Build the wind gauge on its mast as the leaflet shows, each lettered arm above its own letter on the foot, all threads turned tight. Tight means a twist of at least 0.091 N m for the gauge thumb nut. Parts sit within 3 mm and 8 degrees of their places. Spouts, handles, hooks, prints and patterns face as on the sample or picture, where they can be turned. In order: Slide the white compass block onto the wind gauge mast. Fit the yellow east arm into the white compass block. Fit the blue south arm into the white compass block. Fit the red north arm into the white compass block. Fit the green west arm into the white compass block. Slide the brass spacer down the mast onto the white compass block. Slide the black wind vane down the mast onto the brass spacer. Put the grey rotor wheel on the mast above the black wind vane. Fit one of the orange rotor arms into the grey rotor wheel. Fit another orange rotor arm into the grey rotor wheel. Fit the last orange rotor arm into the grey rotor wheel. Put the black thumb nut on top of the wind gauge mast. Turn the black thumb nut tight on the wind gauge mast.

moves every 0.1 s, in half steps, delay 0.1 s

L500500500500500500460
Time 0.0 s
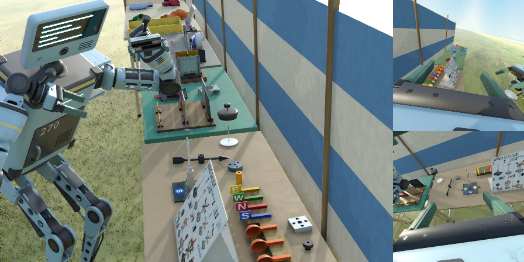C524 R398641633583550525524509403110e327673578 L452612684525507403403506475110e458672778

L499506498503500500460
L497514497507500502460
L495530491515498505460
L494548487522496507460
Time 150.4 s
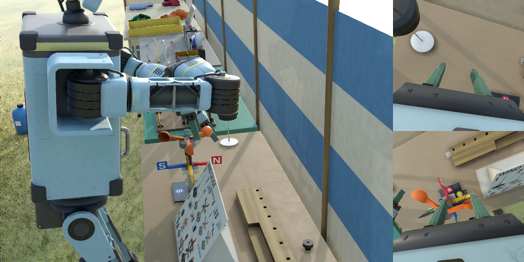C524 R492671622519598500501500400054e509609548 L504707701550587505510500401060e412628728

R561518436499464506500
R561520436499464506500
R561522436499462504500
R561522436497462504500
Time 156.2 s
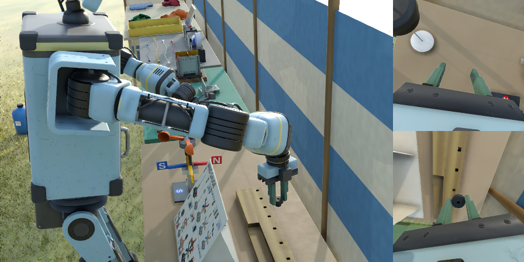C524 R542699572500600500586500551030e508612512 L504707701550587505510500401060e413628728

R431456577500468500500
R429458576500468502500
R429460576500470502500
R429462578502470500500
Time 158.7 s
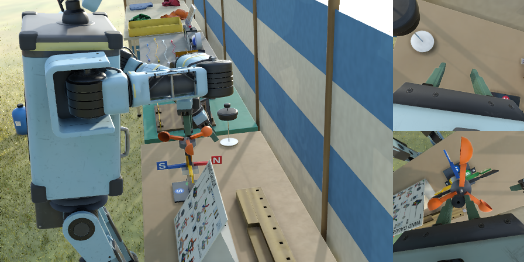C524 R482671638500600499513500599030e504603566 L504707701550587505510500401060e412628728

R495502507500502500500
R490504512500504500500
R488508512
R492510509498502500500
R497508506
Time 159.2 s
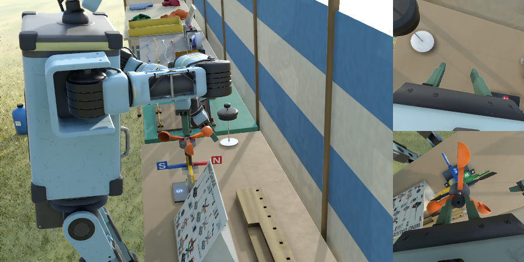C524 R480673640500600499515501599030e502604569 L504707701550587505510500401060e412628728

hold
hold
hold
R500500500500508502500
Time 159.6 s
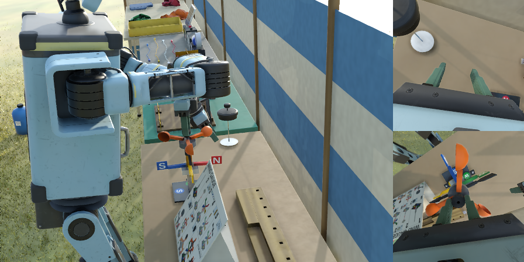C524 R479673641500600498516501599030e502604570 L504707701550587505510500401060e412628728

R500502498500522502500
R500504498500532500500
R500506500500534500500
R500506500500534500500
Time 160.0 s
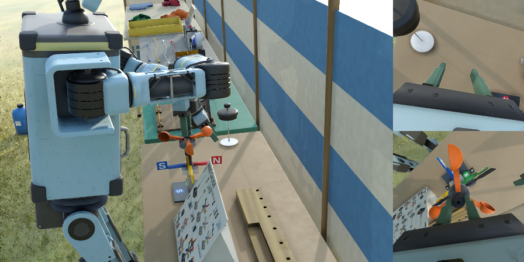C524 R479674640499600498535502594030e502605569 L504707701550587505510500401060e412628728

R500508500500534500500
R500508500500526500500
R500510500500512500500
R500508500
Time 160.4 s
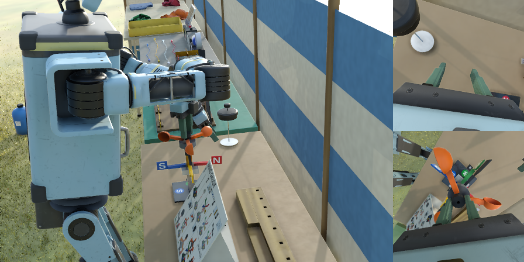C524 R479676640499600498552502585030e502607569 L504707701550587505510500401060e412628728

hold
hold
R500500500500542500504
R500500500498586500500
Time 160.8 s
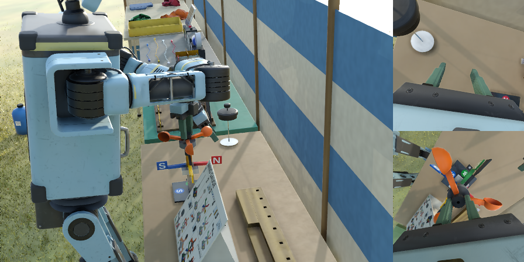C524 R479676640499600499562502579030e502607569 L504707701550587505510500401060e412628728

R500500500498602498500e500500502
R500500500498604498500
R500500500498604498500
R500500500500604498500
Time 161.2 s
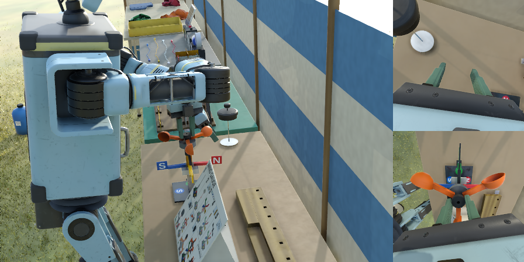C524 R479676640499600498599501513030e502608569 L504707701550587505510500401060e413628728

R500500500500604498500
R500500500498602498500
R500500500499602496500
R500500500499604496500
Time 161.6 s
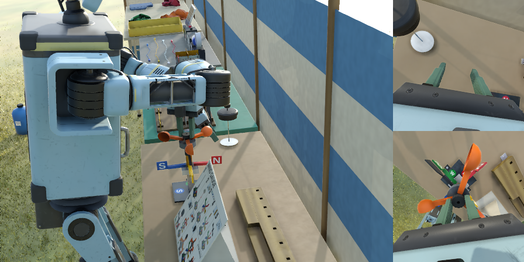C524 R479676640499600499581501441030e502610568 L504707701550587505510500401060e413628728

R500500500499604496500
R500500500497602495500
R500500500496604497500e498504502
R500498498498604498500
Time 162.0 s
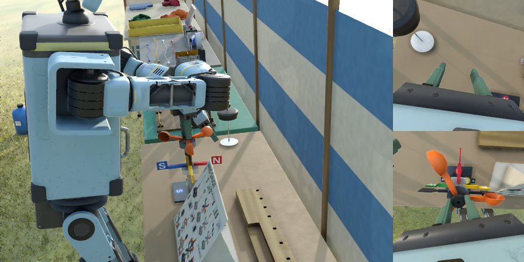C524 R479676641499600499516499401030e502612568 L504707701550587505510500401060e412628728

R500498498496604497500
R500498498496604497500
R500500498498604498500
R500500498498596498500
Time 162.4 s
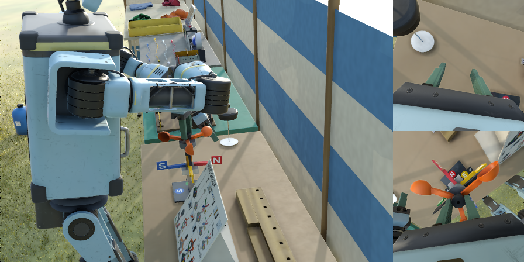C524 R479676641500600499442499418030e501615568 L504707701550587505510500401060e412628728

R500500498498560500500
R500500498498522500500
hold
hold
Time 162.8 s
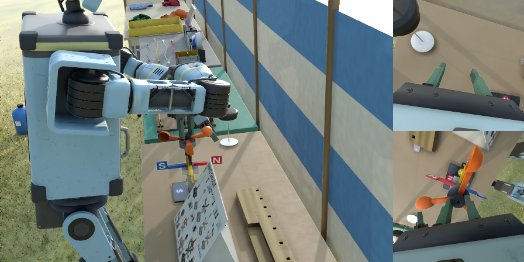C524 R479676641500600499423499437030e501616568 L504707701550587505510500401060e412628728

R500500498500500502510
hold
R500498500
hold
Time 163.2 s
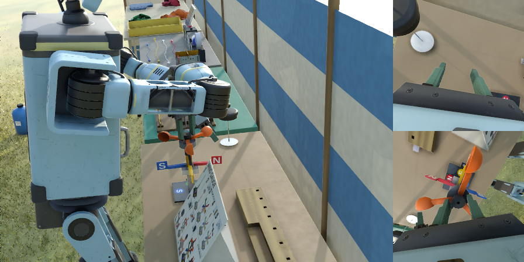C524 R479676640499600499422498437040e501616568 L504707701550587505510500401060e413628728

R500500502500492500500
R500500500500456500500
R500500500500416500500
R500500500500398500500
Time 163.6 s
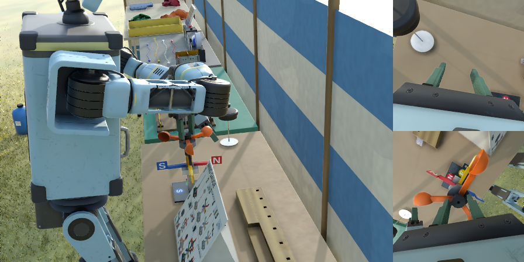C524 R479676640499600498446498416040e501615568 L504707701550587505510500401060e413628728

R498500500500396502500
R498500498500396502500
R500500500502394502500
R500500500502394502500
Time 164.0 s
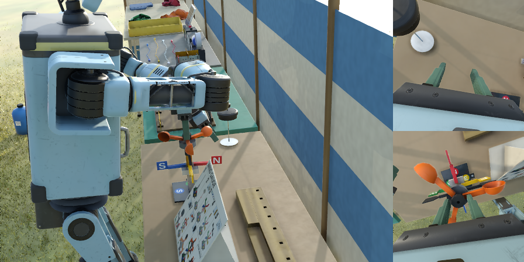C524 R479676640499600498522499402040e502612568 L504707701550587505510500401060e413628728

R500500498500396502500
R502500500500396502500
R502500500502396502500
R500500500502394502500
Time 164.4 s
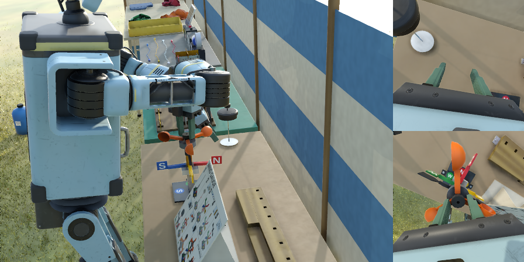C524 R479676640499600498584500446040e502610569 L504707701550587505510500401060e413628728

R500500500500394500500
R500500500500394500500
R500500500502396502500
R500500500502396502500
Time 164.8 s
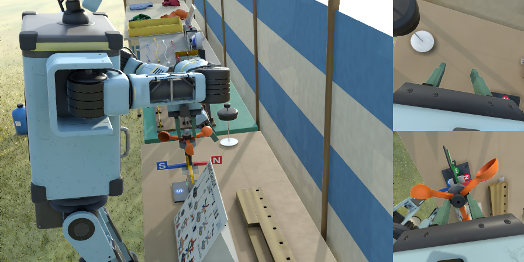C524 R479676640499600499598501521040e502608569 L504707701550587505510500401060e412628728

R500500500500396502500
R500500500500394502500
R500500500500394502500
R500500500500394502500
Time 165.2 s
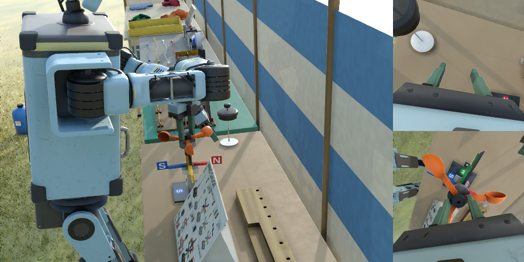C524 R479676640499600498554502584040e502606570 L504707701550587505510500401060e412628728

R500500502502396502500
R500500500502396502500
R500500500500394502500
R500500500500394500500
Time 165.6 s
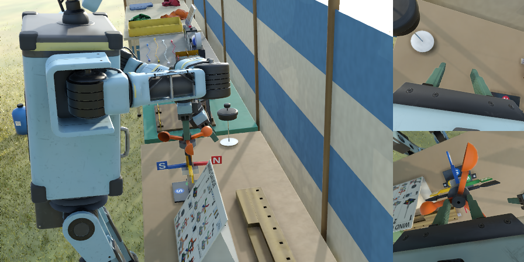C524 R479676640499600498479501598040e502605570 L504707701550587505510500401060e413628728

R500500500502396500500
R500500500502396502500
R500500500500396502500
R500500500500394502500
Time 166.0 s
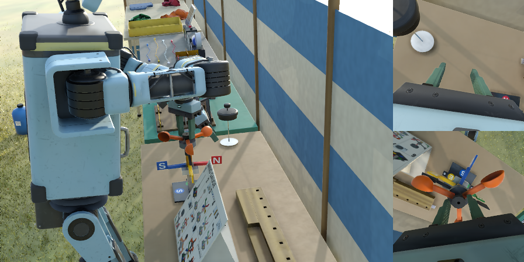C524 R479676640499600499416500554040e502604570 L504707701550587505510500401060e412628728

R500498500500398502500
R500500500500412500500
R500500500500428500500
R498500500500438500500e499480506
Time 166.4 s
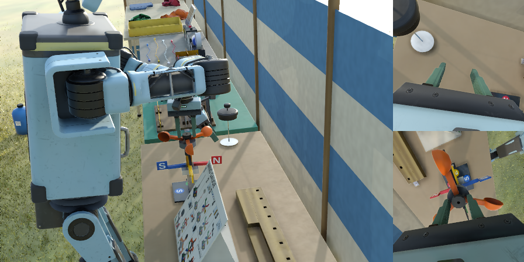C524 R479676641499600498400499491040e502603571 L504707701550587505510500401060e413628728

R496500497500456500500e496460509
hold
hold
R500502500500500500485
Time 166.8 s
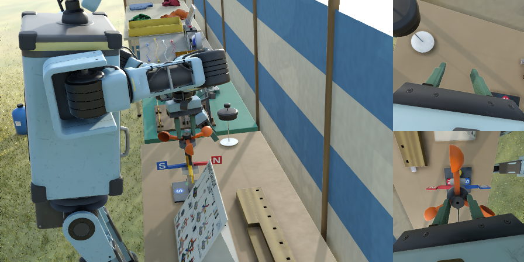C524 R479676640500600498404499472040e501598572 L504707701550587505510500401060e413628727

hold
hold
hold
hold
R498500502500526502494
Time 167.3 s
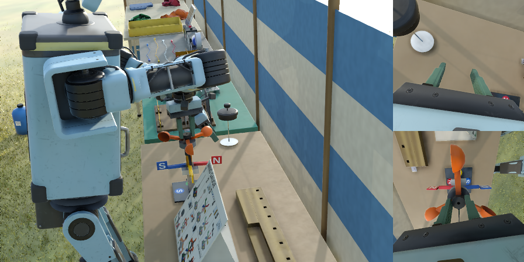C524 R479676640500600499404500472030e501598572 L504707701550587505510500401060e413628728

R500500502500568502500
R500500502500596500500
R500500502500606500500e500494502
R500500502500606500500
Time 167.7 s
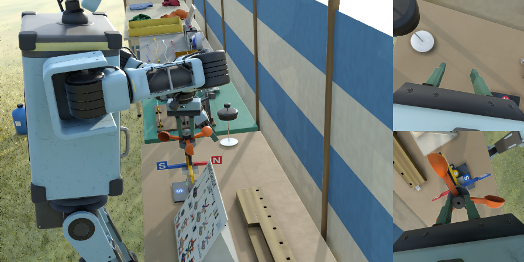C524 R479676640499600498406500533030e501598572 L504707701550587505510500401060e412628727

R502500502500604498500
R502500500500604498500
R502500500498606498500
R504500501498606498500
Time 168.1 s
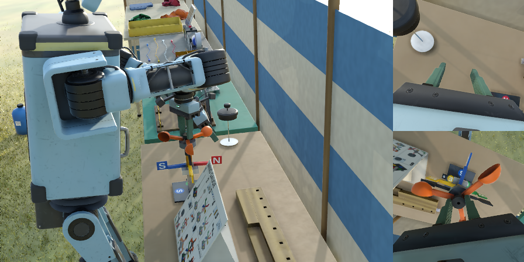C524 R479676641498600499457500590030e502598572 L504707701550587505510500401060e412628728

R504500499499606496500e499492504
R504500499497606495500 L500500500
R504500499496604497500
R505500497496606497500
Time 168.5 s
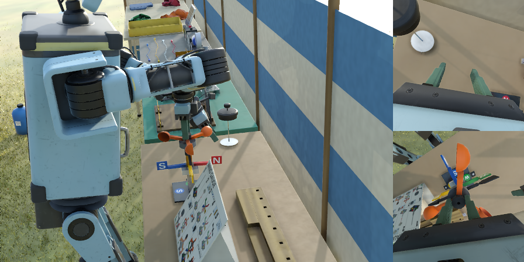C524 R479676641499600499533501594030e502597572 L504707701550587505510500401060e412628728

R503500496496606497500e497492504
R503500494496606497500
R503500494496606499500
R503500494496606499500
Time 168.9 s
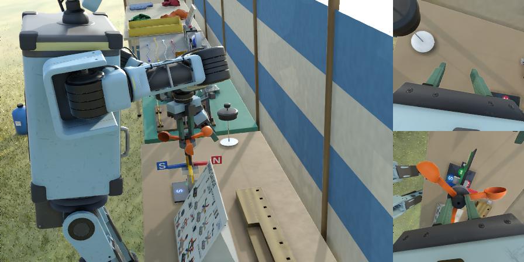C524 R479676641499600499590501543030e501596572 L504707701550587505510500401060e412628728

R501500494496606497500e497490504
R501500494496604497500
R499500494496604499500
R499500494496606497500
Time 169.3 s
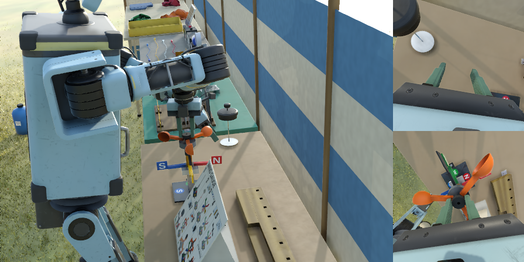C524 R479676641499600499594501466030e501595573 L504707701550587505510500401060e412628728

R499500494496606497500
R499500494496604497500e497488504
R497500493496604497500
R497500495496604497500
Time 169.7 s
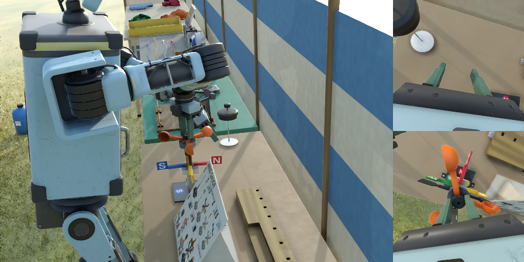C524 R480676641499600500543500410030e501593573 L504707701550587505510500401060e412628728

R497500495496606499500
R497500495496606499500
R496500497496606499500e494488509
R496500497496604499500
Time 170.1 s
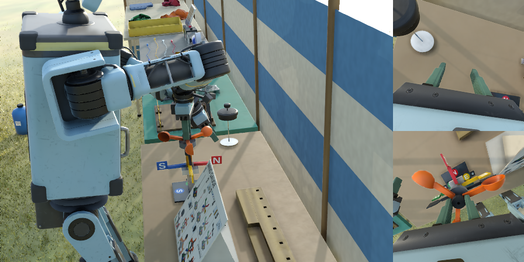C524 R480676641499600500466500406030e501592573 L504707701550587505510500401060e412628728

R496502497496604499500
R496502497496578499500
R498502500498536502500
hold
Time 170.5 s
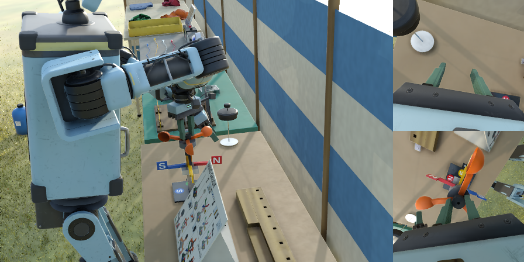C524 R480676641500600499422499438030e500591574 L504707701550587505510500401060e412628728

hold
R498500500500498502510
hold
hold
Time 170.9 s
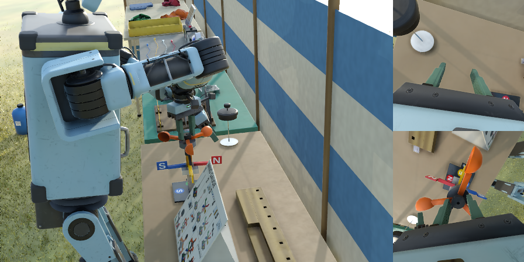C524 R479676641499600499422499437040e500591574 L504707701550587505510500401060e412628728

hold
R500500500500490500500
R500500500500452500500
R500500500500414502500
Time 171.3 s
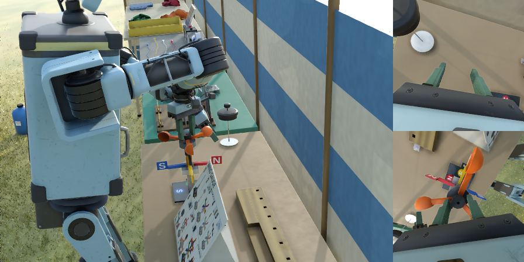C524 R479676641499600499432499426040e500591574 L504707701550587505510500401060e412628728

R500500500500398502500
R500500500500396502500
R500500500500394502500
R500500500502394502500
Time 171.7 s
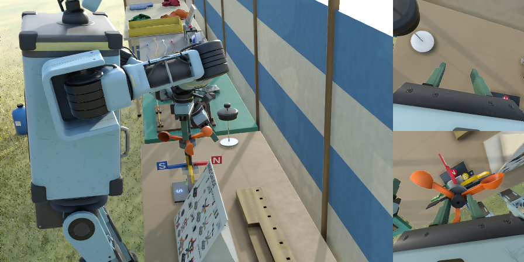C524 R479676641499600498503498400040e500593574 L504707701550587505510500401060e412628728

R500500500502394502500
R500500500502394500500
R500500500502396500500
R500500500500396502500
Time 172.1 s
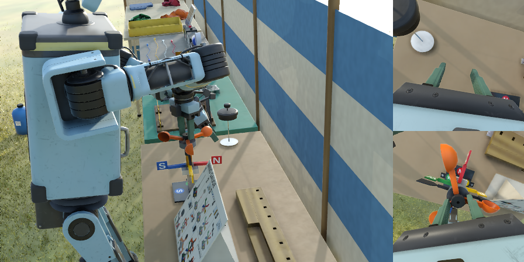C524 R479676640499600499573500432040e501594573 L504707701550587505510500401060e412628728

R500500500500394502500
R500500500500394502500
R500500498502394502500
R500500500502396502500
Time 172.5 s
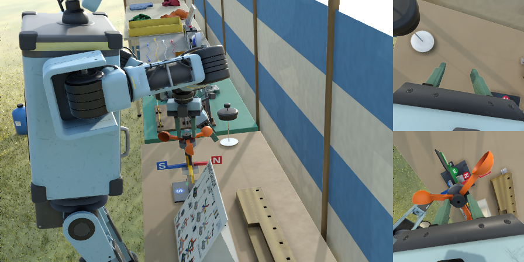C524 R479676640499600498600501504040e501596572 L504707701550587505510500401060e412628728

R500500500500394502500
R500500500500394502500
R500500500502394502500
R500500500502394502500
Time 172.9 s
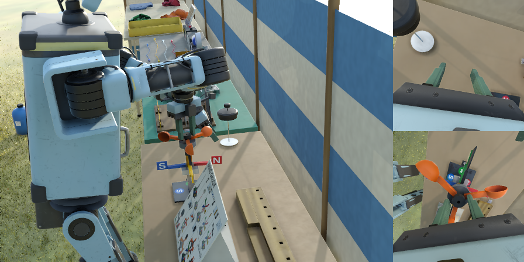C524 R479676640499600498568502574040e501597572 L504707701550587505510500401060e412628728

R500500500500394502500
R500500502500394500500
R500500502502396502500
R500500500502396502500
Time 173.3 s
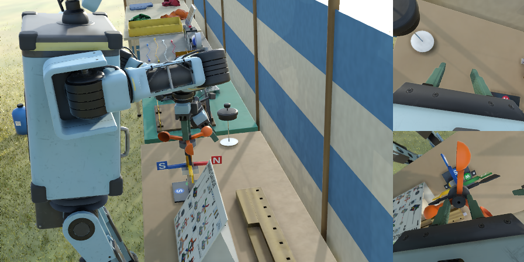C524 R479676641499600498495502600040e501598572 L504707701550587505510500401060e412628728

R502500498500394502500
R500500500500394502500
R500500502500394502500e500496502
R500500500502394502500
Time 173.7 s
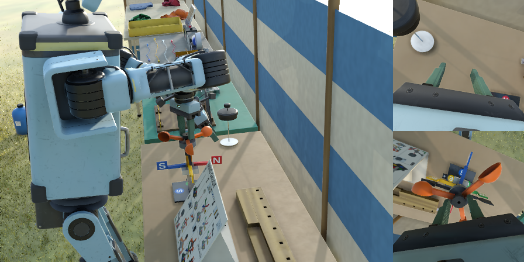C524 R479676641499600498426500567040e501598572 L504707701550587505510500401060e412628728

R500500500502394502500
R500500500502396500500
R500500500500396500500
R500500500500412502485
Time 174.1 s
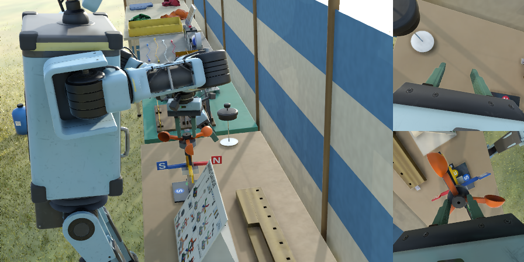C524 R479676640499600499400499495040e502598572 L504707701550587505510500401060e412628728

R500500500500450502500
R500502500500494500500
R500502500500542498500
R500502500500578498500
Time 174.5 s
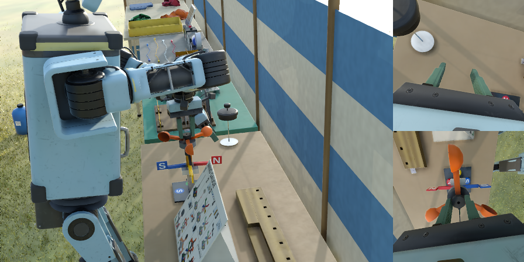C524 R479676641499600498401499486030e502598572 L504707701550587505510500401060e412628728

R500502500500596498494
R500502500498604498500e500494502
R500502500498606498500
R500502500498606498500
